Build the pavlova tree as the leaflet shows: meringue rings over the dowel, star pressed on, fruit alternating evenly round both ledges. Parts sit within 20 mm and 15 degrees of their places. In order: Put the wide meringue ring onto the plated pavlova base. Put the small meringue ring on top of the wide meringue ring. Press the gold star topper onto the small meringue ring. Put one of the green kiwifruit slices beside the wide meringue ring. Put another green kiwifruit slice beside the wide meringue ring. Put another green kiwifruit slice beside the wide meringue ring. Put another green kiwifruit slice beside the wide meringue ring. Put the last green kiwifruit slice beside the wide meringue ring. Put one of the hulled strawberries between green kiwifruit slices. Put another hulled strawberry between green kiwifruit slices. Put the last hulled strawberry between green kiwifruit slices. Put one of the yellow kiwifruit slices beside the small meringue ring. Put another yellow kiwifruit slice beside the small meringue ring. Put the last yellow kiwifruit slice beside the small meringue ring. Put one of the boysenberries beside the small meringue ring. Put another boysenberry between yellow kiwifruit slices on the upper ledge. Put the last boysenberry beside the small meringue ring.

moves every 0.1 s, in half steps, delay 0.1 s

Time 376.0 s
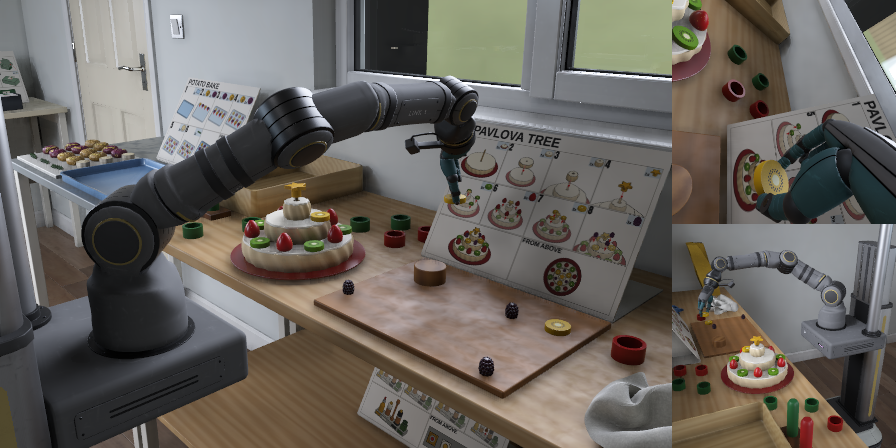C519 R552584544517598498509500600018t513518604i513561606m506537554e485541468

R425396542500520500500e450436507
R408416553500520500500
R394442561500520500500
R384460566500520500500
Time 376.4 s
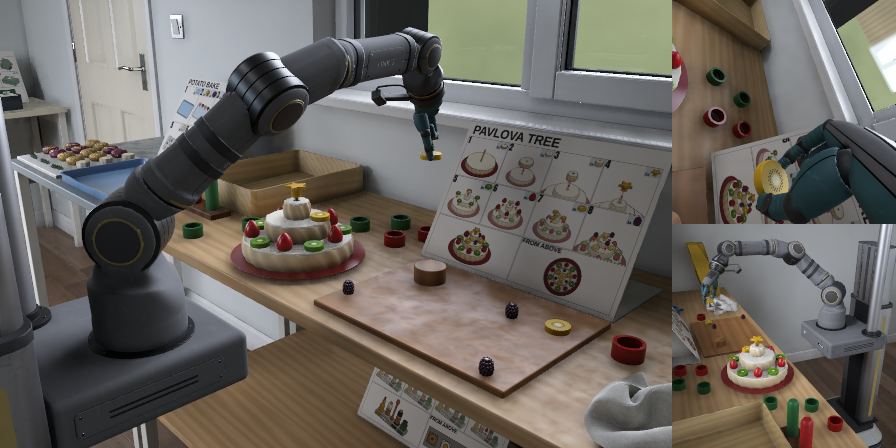C519 R539566551517598496520500598018t513519604i513561606m506537554e477530470

R381476569500522500500
R378484570501522503500
R378488570501522503500t501508499i501493499
R378488570501520503500
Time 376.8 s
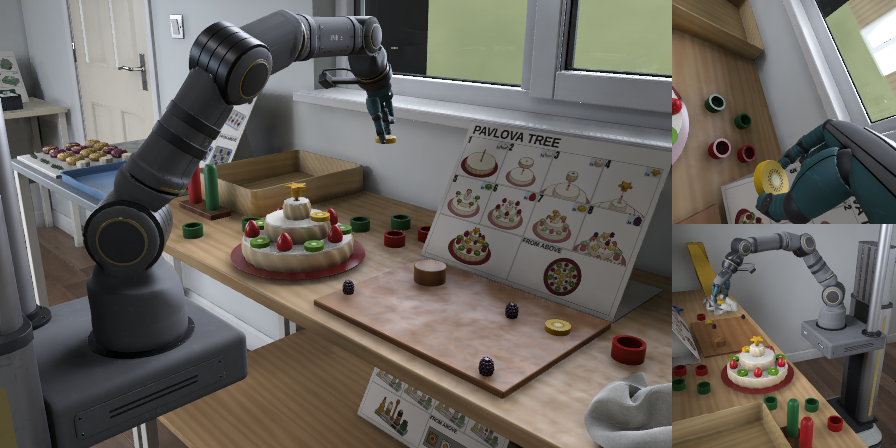C519 R519562563517598494532500595018t513519604i513561606m506537554e465521473

R378488570500520500500
R378492570500520500500
R379502568500520500500
R381518567500520500500
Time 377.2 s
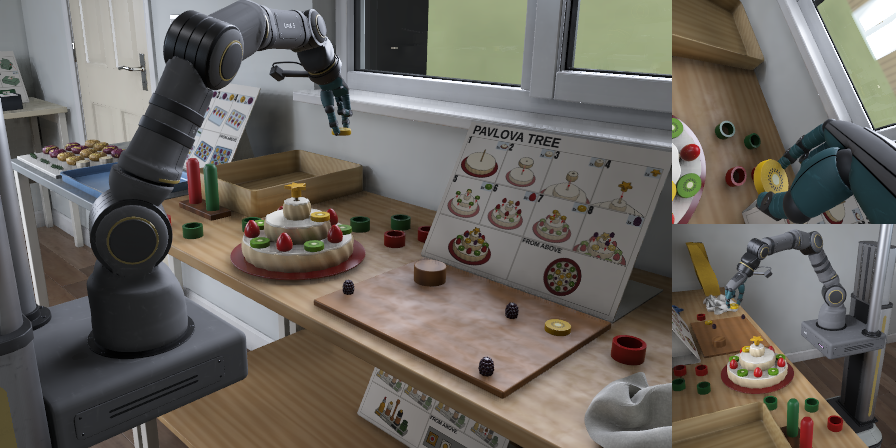C519 R498561575515598492544500590017t513520605i513561606m506537554e455517479

R394546561500518500500e481510546
R408576553500518500500e489516547
R430604540502516501500
R449620528502516501500
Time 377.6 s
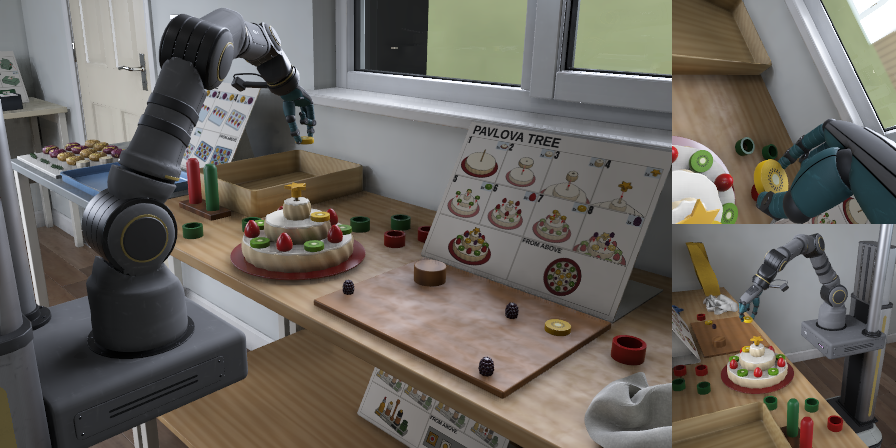C519 R480570585515598490553501585017t513520605i513561606m506537554e451518487

R470626517502512501500
R484624509500510500500
R492610504500506500500
R497594501
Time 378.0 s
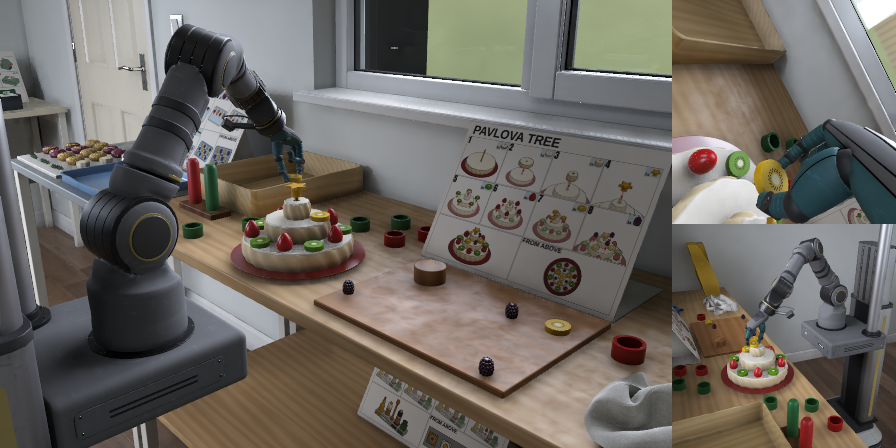C519 R474591589514598489560500580016t513520605i513561606m506537554e451521494

R500572500
R501552498t500505499i500494499
R501532498t500502500i500498500
Rt500499500i500501500
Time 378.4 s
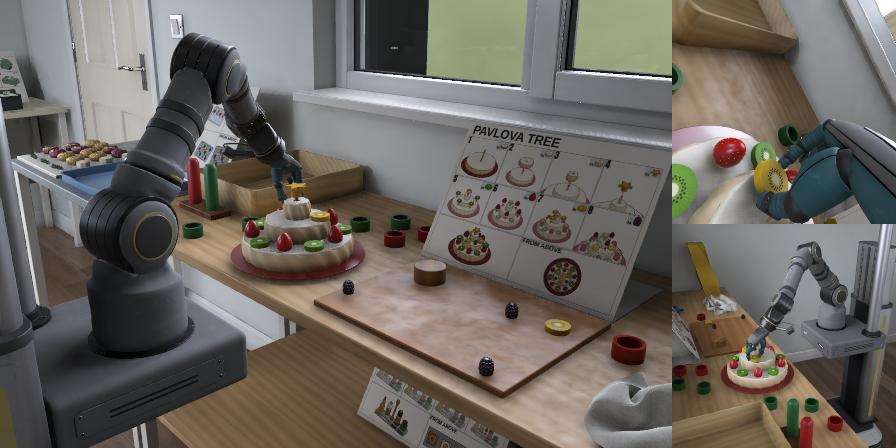C519 R474603589514598489560500580017t513520605i513561606m506537554e451525499

Rt500499500i500501500
Rt500498500i500502500
Rt500498500i500502500
Rt500494500i500506500m500500501
Rt500493500m500499504
Rm500500505
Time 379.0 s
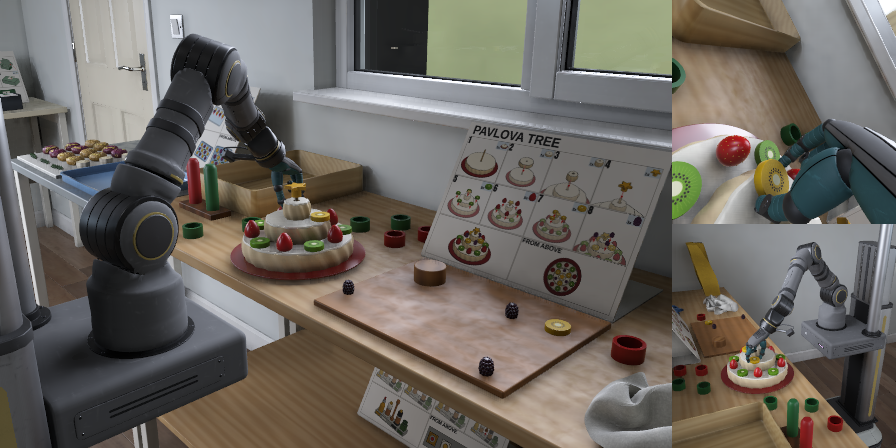C519 R474604589514598490560500580022t513516605i513565606m506537555e451525499

Ri500501500m500500505
Rt500499500m500500504
hold
hold
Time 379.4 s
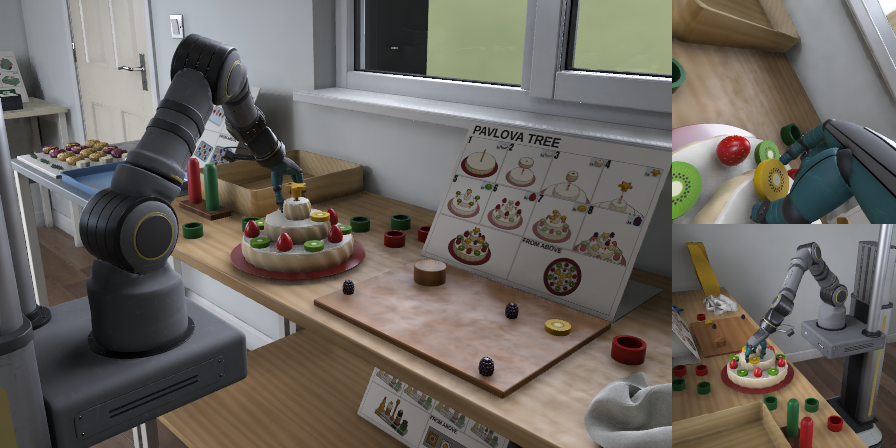C519 R474604589514598490560500580029t512510605i513568606m506536561e451525499

hold
hold
R503498499m500500501
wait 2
R501472498500504500500
R500444500500506500500t500498500i500502500
R501408498502510501500e495484479
R504388495502514501500t500498500e494482476
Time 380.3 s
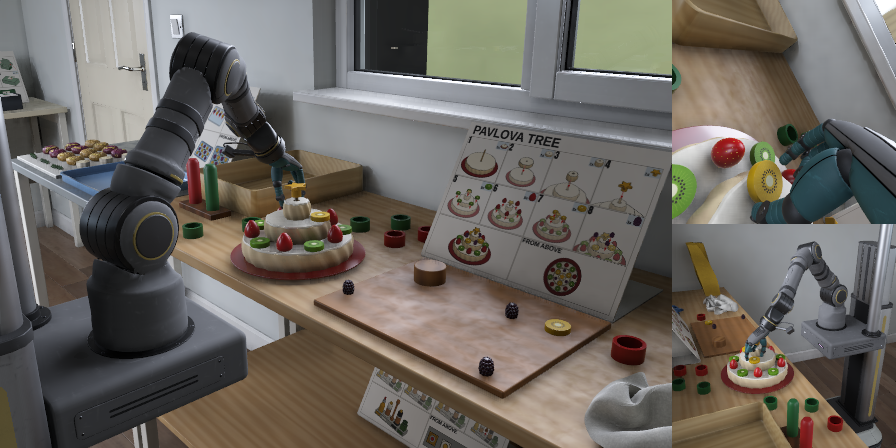C519 R474600589514598489561500579029t512510605i513569606m506536562e451524498

R520382482501518503500
R537390465501520503500
R562420442501522503500
R582454424503524503500
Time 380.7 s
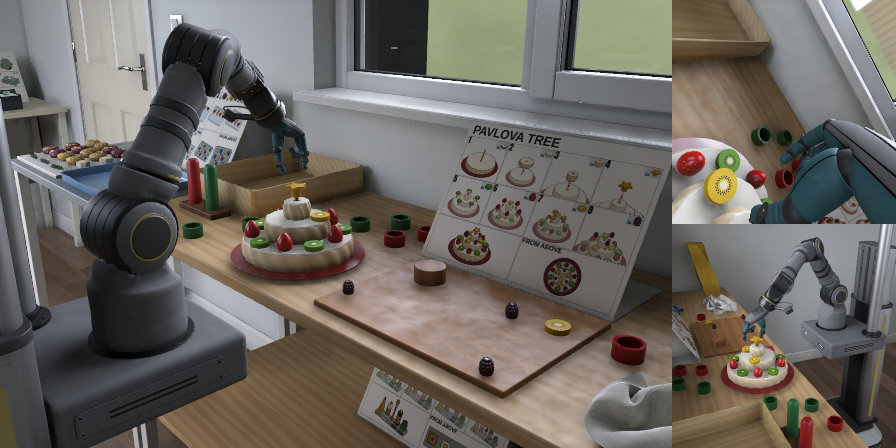C519 R476582586512599489569500573032t512509605i513570606m506536562e450520493

R594486413503526503500
R598506408503528503500
R599518406501528503500
R599524406501530503500
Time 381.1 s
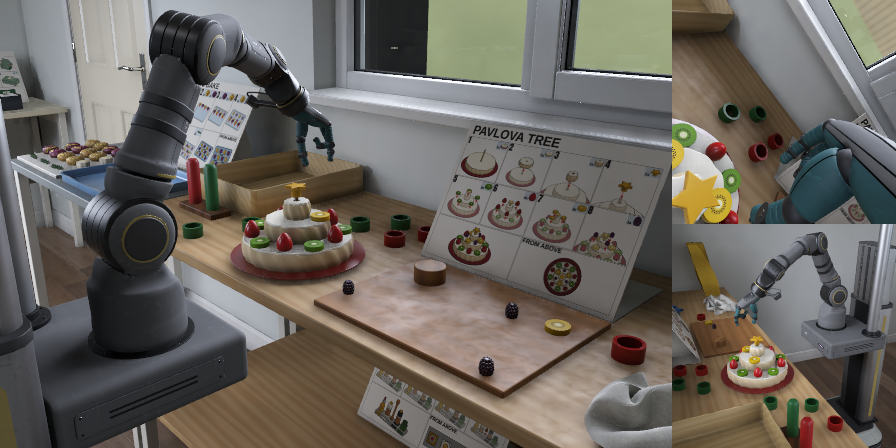C519 R491577573508599490579500562032t512509605i513570606m506536562e448516484

R599526406504530501500
R598526408504530501500
R596526408504530501500
R596526408504532501500
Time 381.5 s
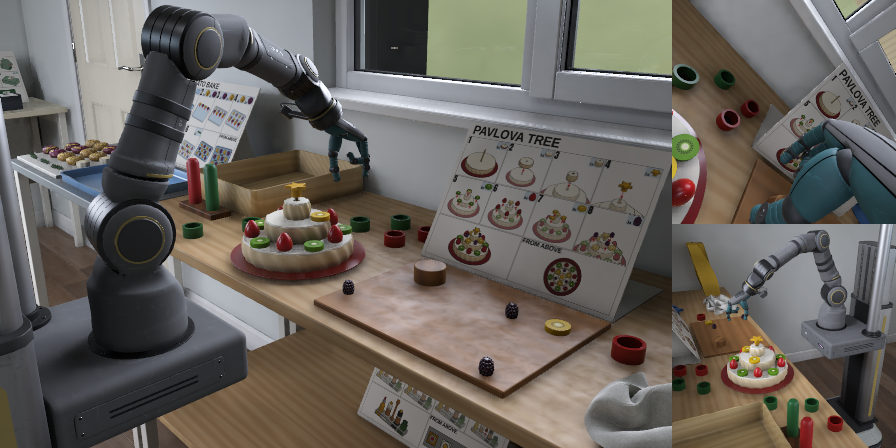C519 R507581557505599491588500547032t512509605i513570606m506536562e448514479

R596526408504532501500
R596526408504532501500
R596528408504532501500e533508487
R598528408504532501500e539512487
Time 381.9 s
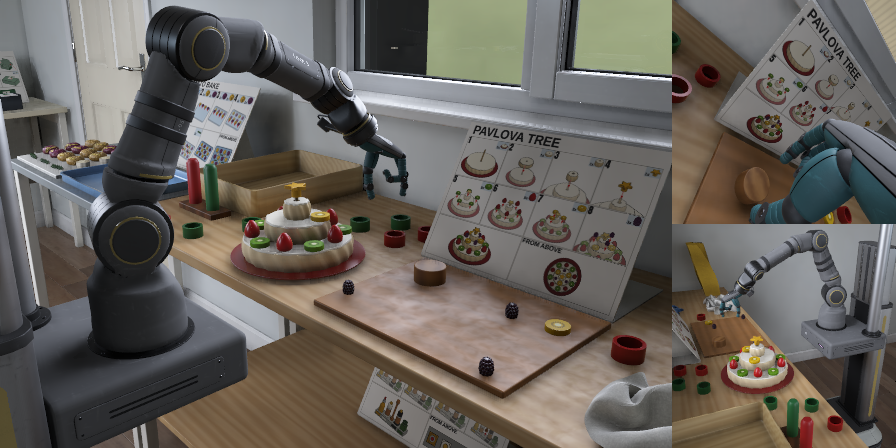C519 R523586541502600492595500530032t512509605i513570606m506536562e451514476

R598528408504530501500
R596526408504530500500
R596526408504530500500
R596526408503530499500
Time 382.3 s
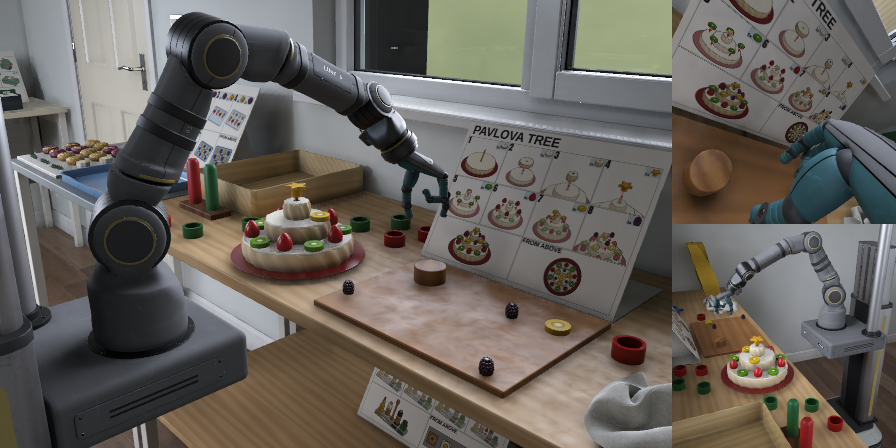C519 R540590526500600494599501512032t512509605i513570606m506536562e458517474

R596528408503528499500
R596528408503528499500
R596528408504526500500
R596528408504526500500
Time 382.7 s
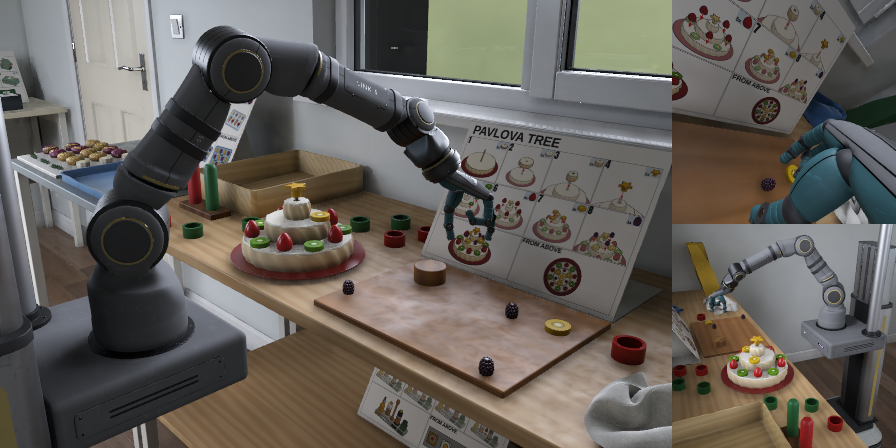C519 R556595510499600496600500495032t512509605i513570606m506536562e466522473

R593534409503524497500
R590540412503522497500e561560480
R583550420503520497500e558564481
R570556432503518499500e553566483
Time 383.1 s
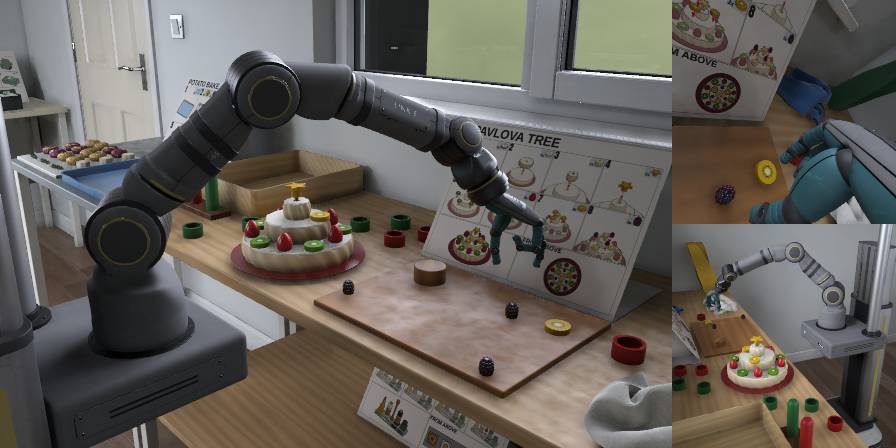C519 R573601494499600499598500480032t512509605i513570606m506536562e477530471

R550558452501514498500
R530554471
R515536488501504498500
hold
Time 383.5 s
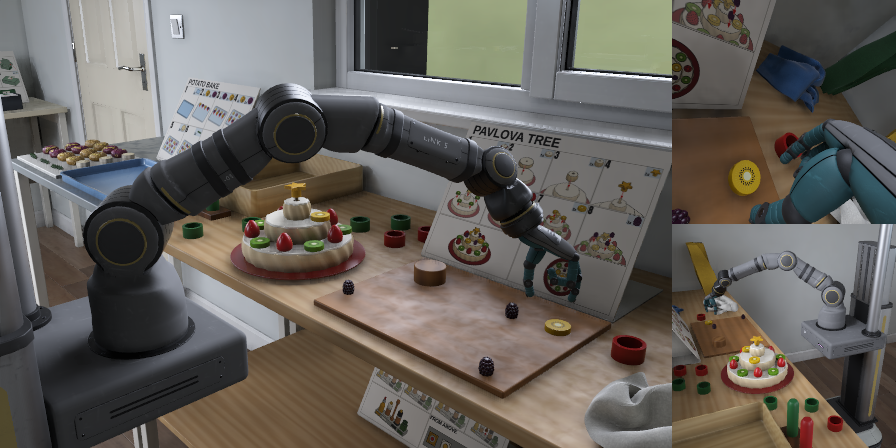C519 R582610485499600500596501471032t512509605i513570606m506536562e485540469

hold
hold
hold
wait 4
R505514504
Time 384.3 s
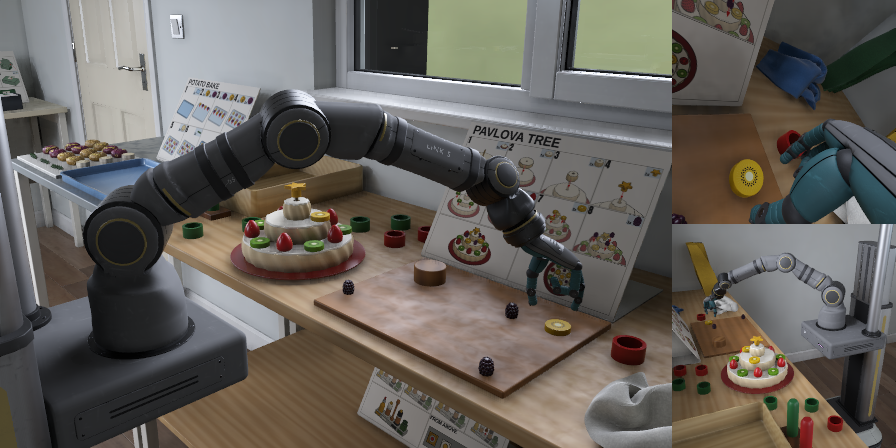C519 R583613484500600500596500471032t512509605i513570606m506536562e485542469

R510528508
R515542512
R517546511
R512542509
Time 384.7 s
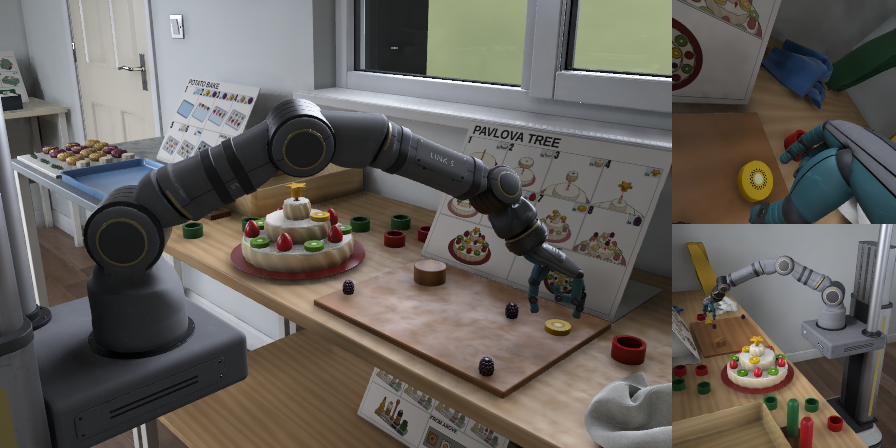C519 R585618486500600500596500471032t512509605i513570606m506536562e487545470

R509534505
R503520503
hold
hold
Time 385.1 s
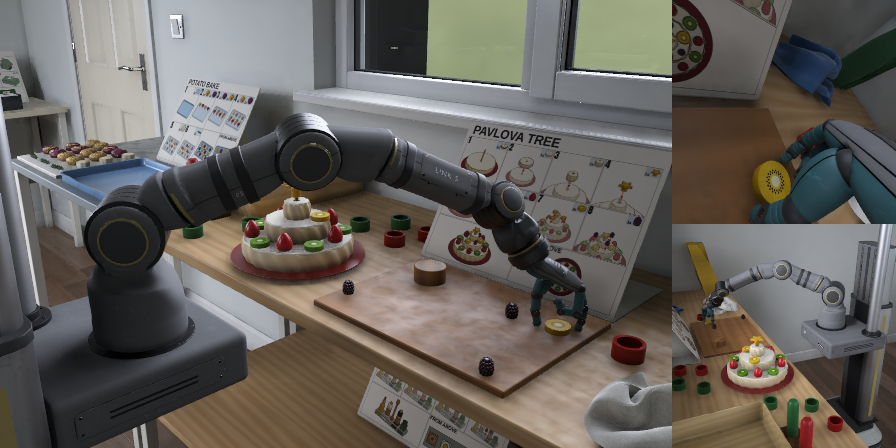C519 R586623487500600500596500471032t512509605i513570606m506536562e489550471

Rt500502500i500499500
Rt500508500i500494500
Rt500512500i500490500
Ri500489500
Rt500504499i500495499
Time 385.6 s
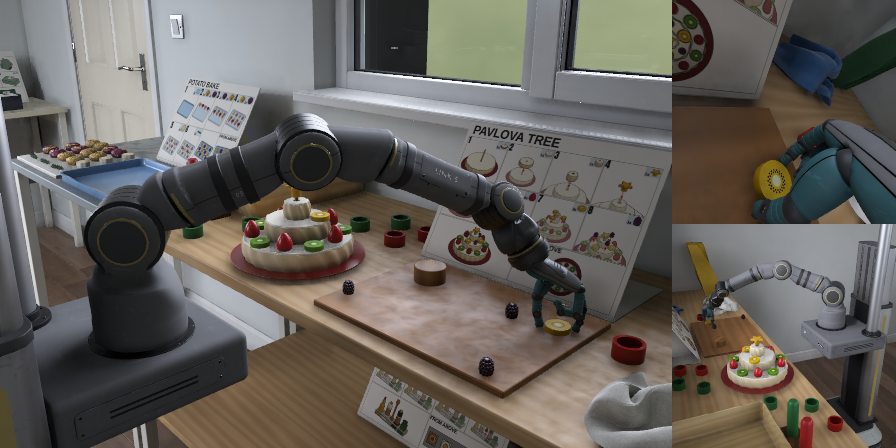C519 R586623487500600500596500471024t512514605i512565606m506536562e489550471

Rt501506498i501493498m500500498
R500500500m500500497
Rt501509499i501492499
Rm500500497
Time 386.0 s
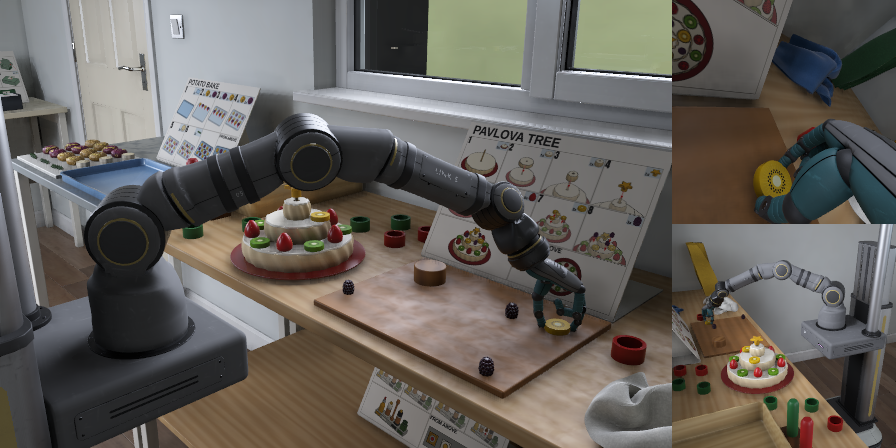C519 R586623487500600500596500471020t513516604i513562605m506536561e489550471

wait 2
Rt500507499m500500497
hold
R497488501500502500500
R494466504
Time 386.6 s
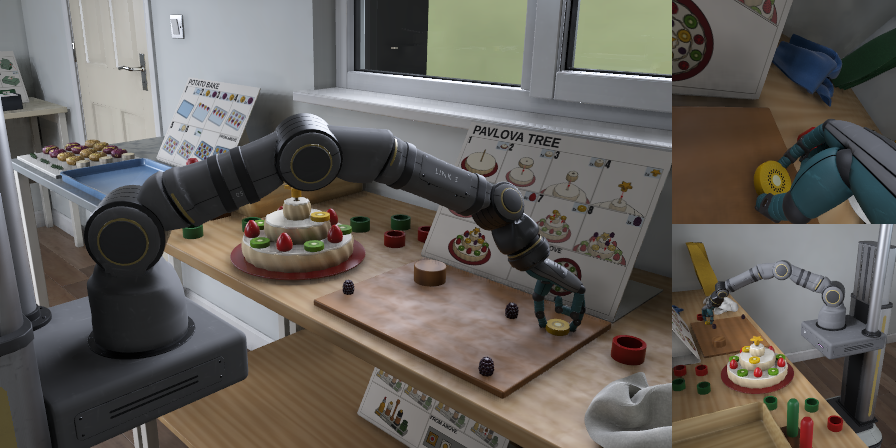C519 R586623487500600500596500471018t513518605i513561605m506536556e489550471

R477446515500504500500m500501499
R451434533500506500500
R424436551500508500500
R405446565500510500500
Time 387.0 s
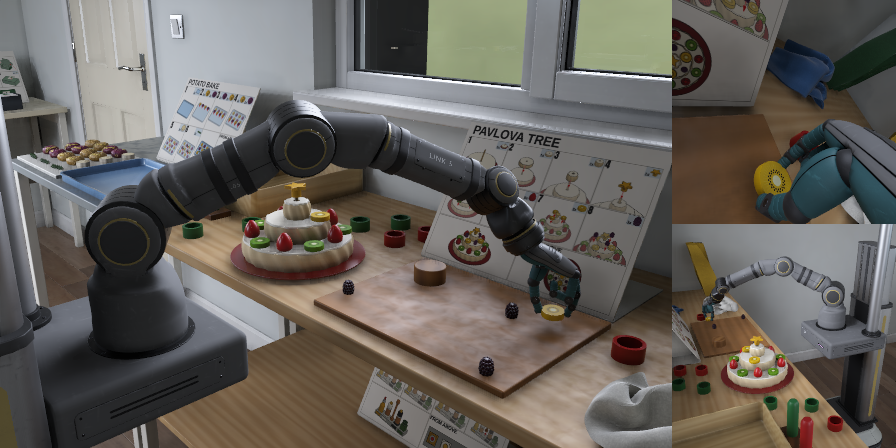C519 R583616489500600500595500469018t513518604i513561605m506537555e486544472

R395456570499510502500
R392464573499512502500e435434527
R389468574499512502500e436444523
R389472576499514502500
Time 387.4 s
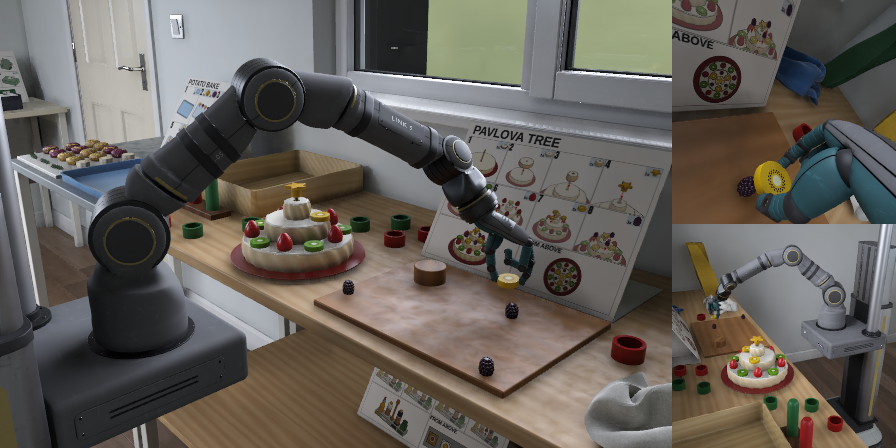C519 R566608500500600500593500463018t513518604i513561605m506537555e475530478

R389472576499514502500
R389472574499514502500
R389472574500514500500
R389472574500516500500
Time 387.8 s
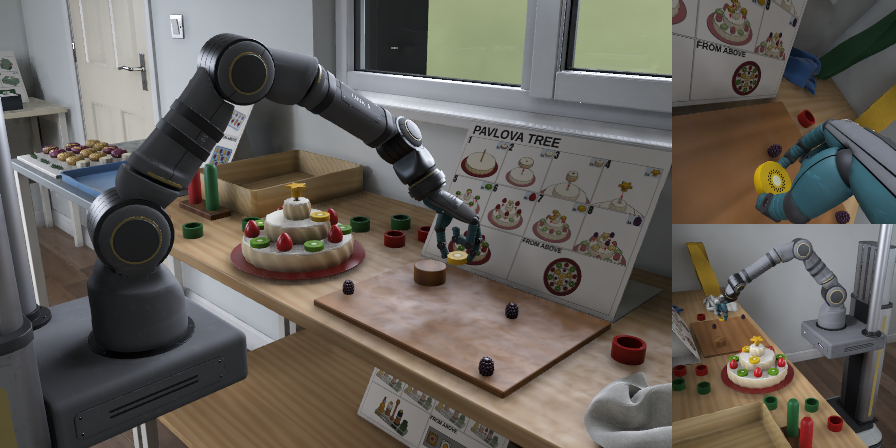C519 R547603513500600500590500456018t513518604i513561605m506537555e464522481

R389472574499516502500
R391472577499516502500
R391474577499516502500
R391472577499516502500
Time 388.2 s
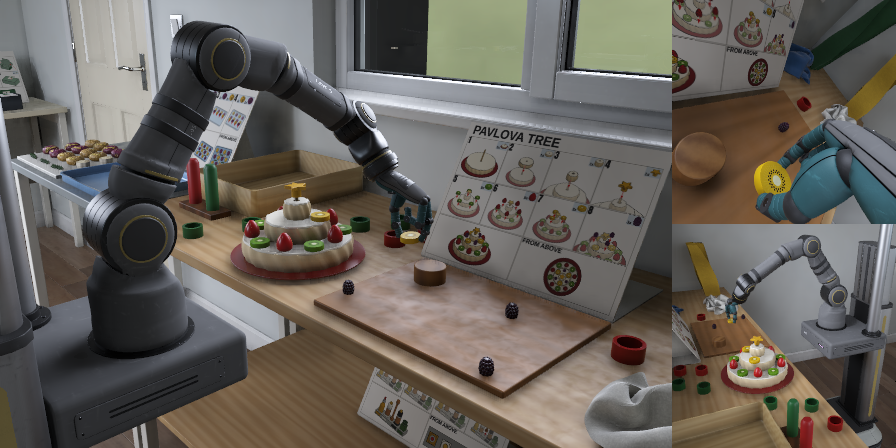C519 R529598526501600500585500448018t513518604i513561605m506537555e456519484

R389472574499516502500
R389472576499516502500
R389474574499514502500
R391474575500514500500e486512531
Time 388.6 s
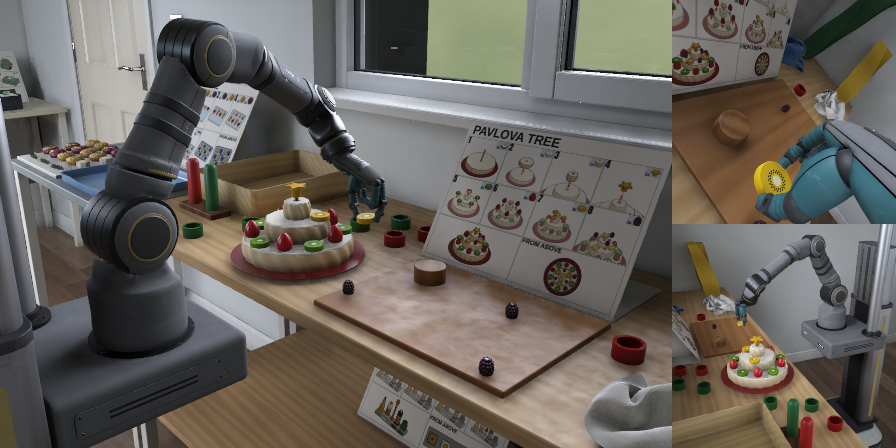C519 R510593539500600500580500440018t513519604i513561605m506537555e450518488

R392474573500514500500
R392474573500514500500
R389482574499512502500
R389494574499512502500
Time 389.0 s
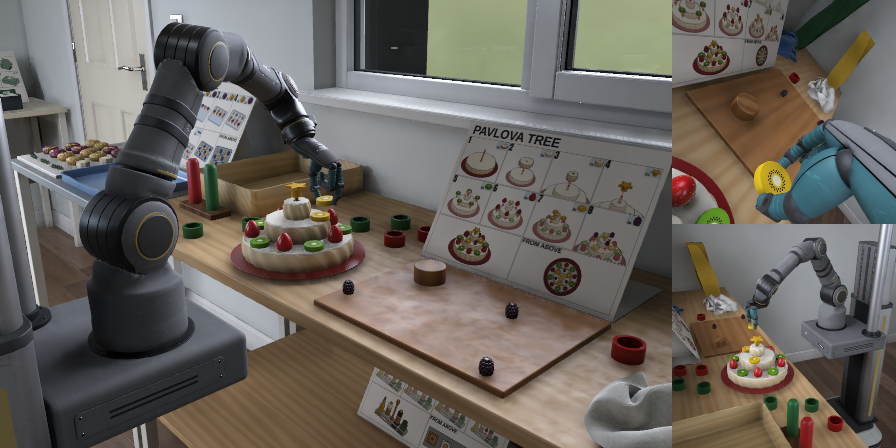C519 R491589551501600500575499434018t513519604i513561605m506537555e448520494

R398514569499512502500
R412540559500510500500
R435560542500508500500
R461570526502506501500
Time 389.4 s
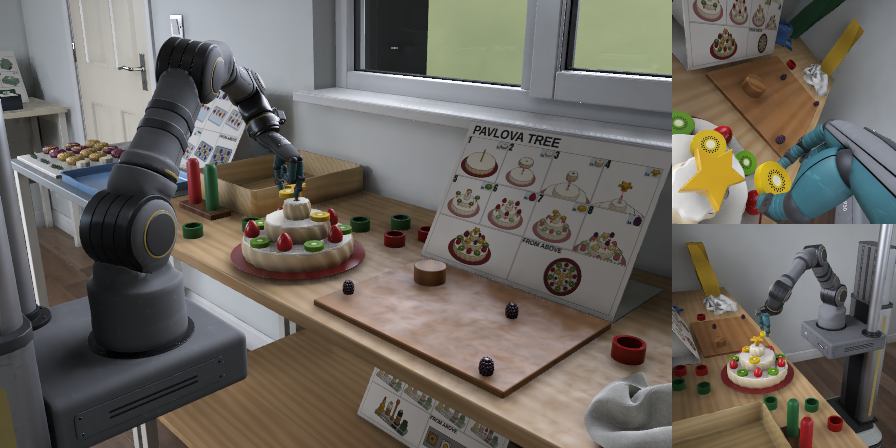C519 R473590564500600500570499428018t513519604i513561605m506537555e444527504

R482564513
R494554504
R499538502t500503499i500497499
Rt500499500i500499500
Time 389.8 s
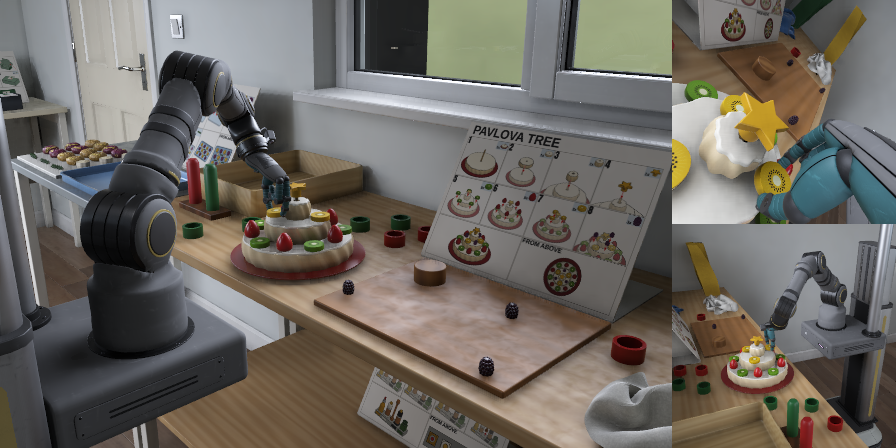C519 R467602567500600500568500427018t513519604i513561605m506537555e444532510

R503508499i500501500
Rt500498500i500502500
Rt500498500i500503500
Rt500497500i500503500
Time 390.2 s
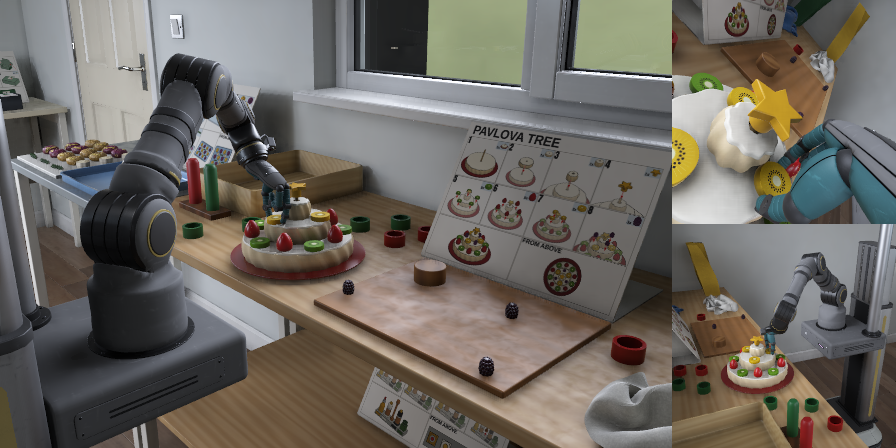C519 R467604567500600500568500427020t513517604i513562605m506537555e444532510

Rt500495500i500505500m500499503
Rt500495500m500500505
Rm500500505
Rm500500504
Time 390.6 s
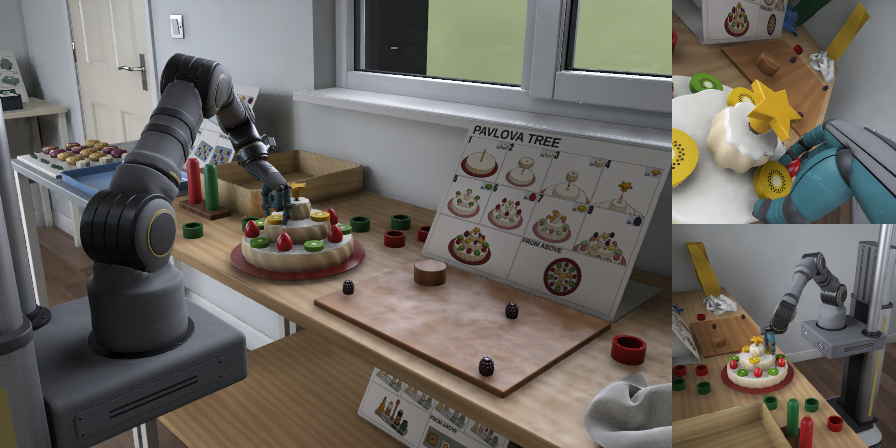C519 R467604567500600500568500427027t512512604i512567605m506537557e444532510

Rm500500503
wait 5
R501498496
hold
hold
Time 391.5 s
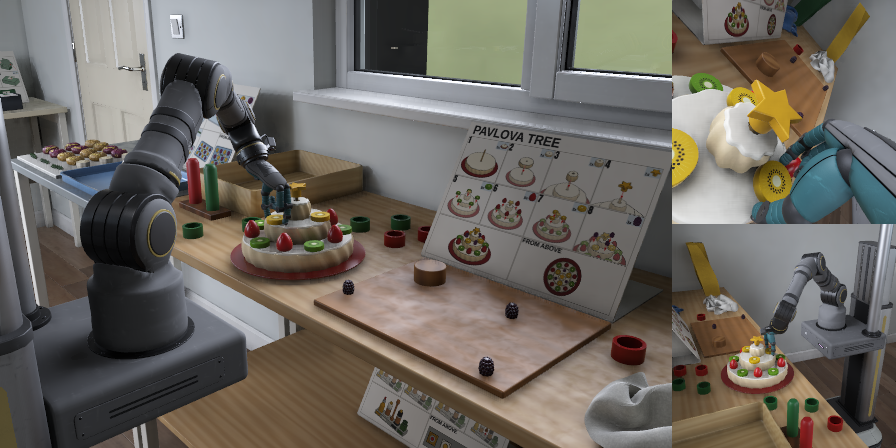C519 R467604567500600500568500427029t512511604i512568605m506537562e444532510

R503500499
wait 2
R503478497
R508460490t500503500i500497500
R527464461500496500500t500505500i500495500
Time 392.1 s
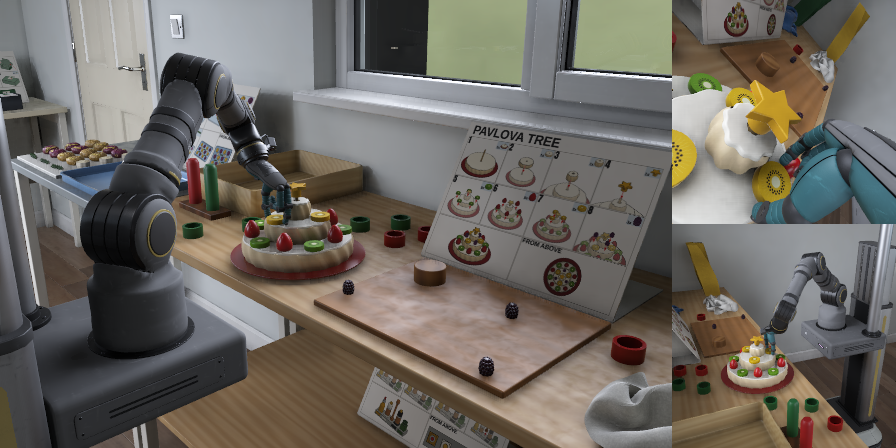C519 R468604567500600500568500427029t512511604i512568605m506537562e444532510

R549486431500492500500t500505500i500495500
R566510407500490500500t500503500i500498500e517448432
R572522399500490500500t501507499i501494499m500500499e517452432
R572528397497488501500t500501500i500498500m499500500
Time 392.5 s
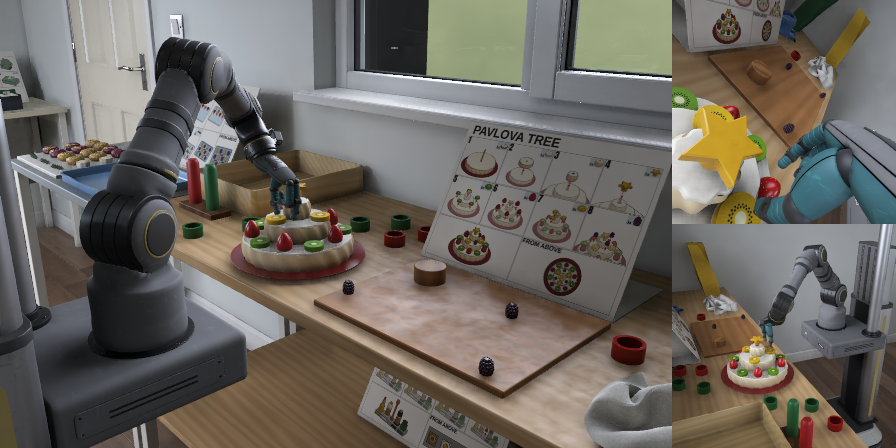C519 R474600558500600501571500429022t513515604i513563605m506537562e445525502

R572530397497488501500t500504499i500495499
R572532397500488500500t500498500i500502500m500500501
R572532399500488500500
R567530405500490500500
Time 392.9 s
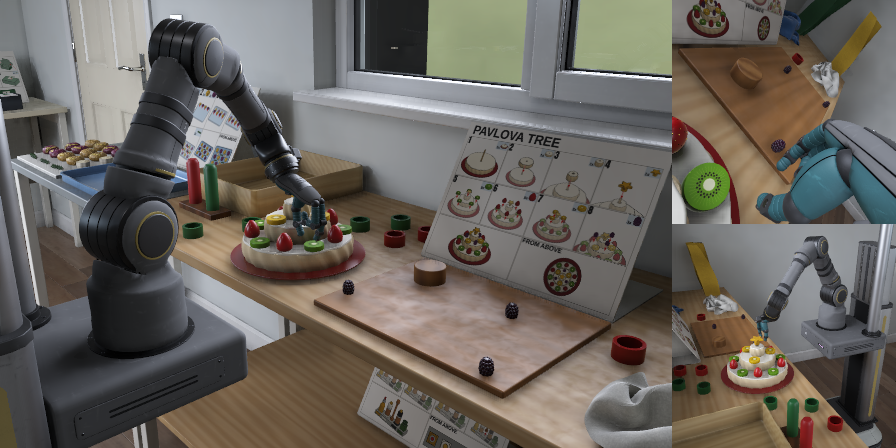C519 R487605540500600500575500434017t513519604i513559605m505537562e446518491

R559526415500492500500
R548522433500494500500
R537516447
R524510469
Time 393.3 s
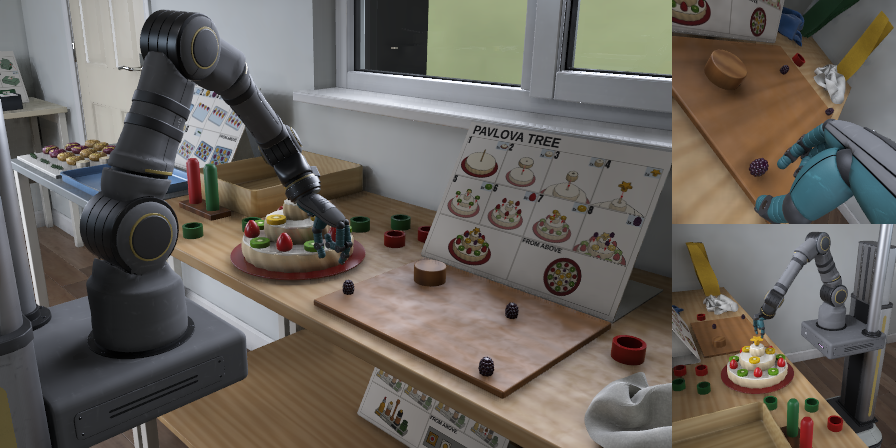C519 R497610525500600500579500439020t513516604i513562605m505537562e446515484

hold
hold
hold
R500500500
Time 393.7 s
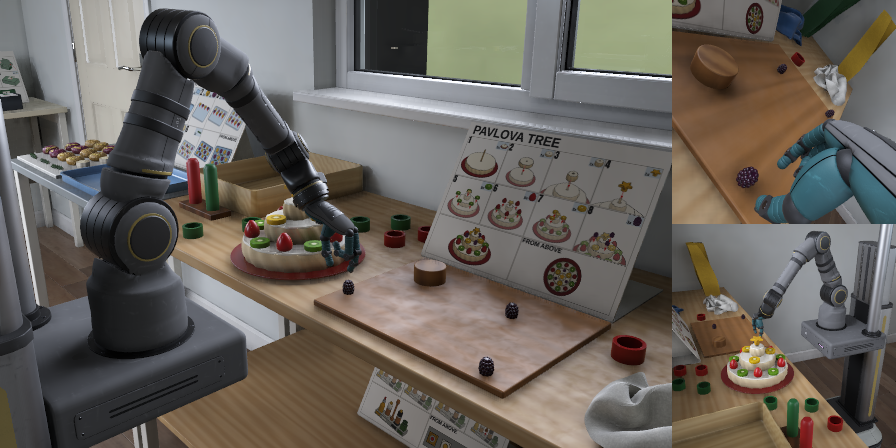C519 R500612521500600500579500439020t513516604i513562605m505537562e447515483

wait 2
R510512502
R518526504500498500500
R521540506
R519546505
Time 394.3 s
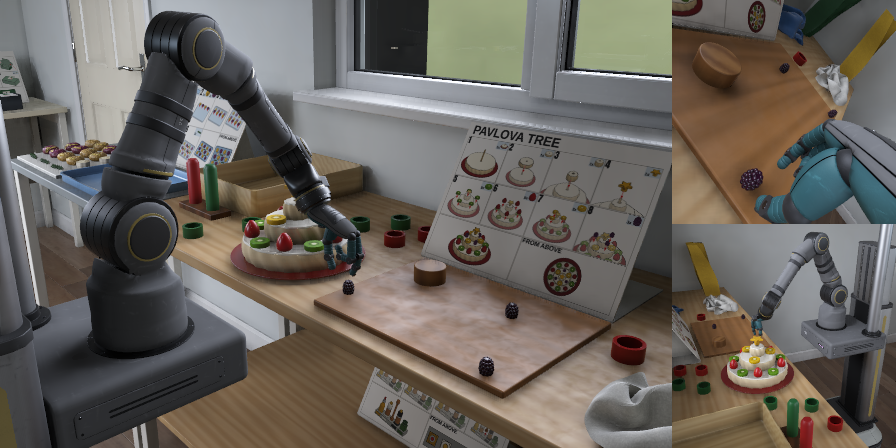C519 R501614522500600500580500439020t513516604i513562605m505537562e448516484

R514542503
R508536501
R503522499
hold
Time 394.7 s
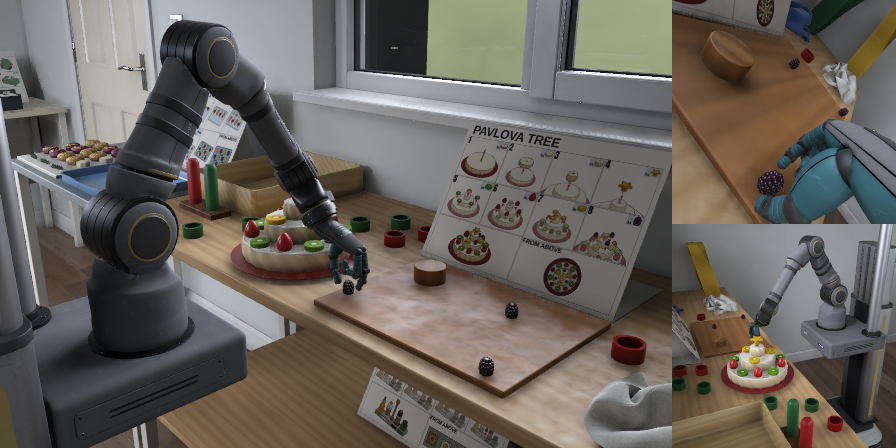C519 R503621522500600500580500440020t513516604i513562605m505537562e452519489

R500502500
Rt500502500i500499500
Rt500508500i500493500
Rt500504500i500496500
Rt500504500i500496500m500500499
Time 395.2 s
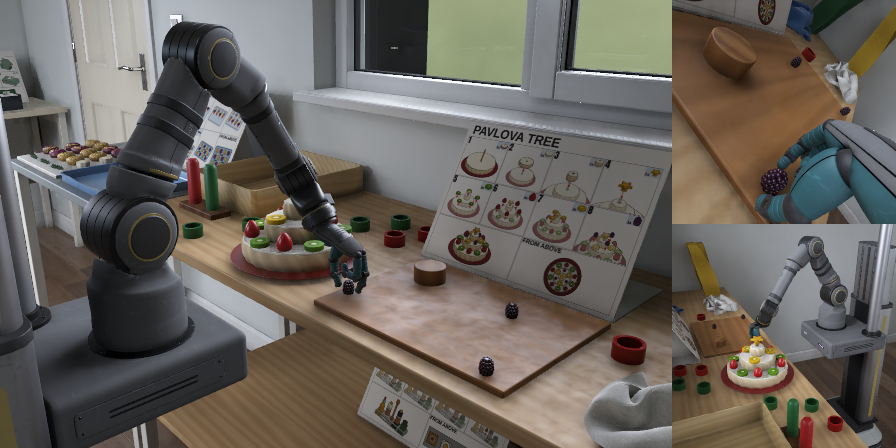C519 R503622523500600500580500440017t513519604i513560605m505537562e452519489

Rt500500501i500500501m500499500
Rt500503500i500497500
Rt500504500i500496500m500500501
Rt500505500i500495500
Rt500503499i500496499m500500499
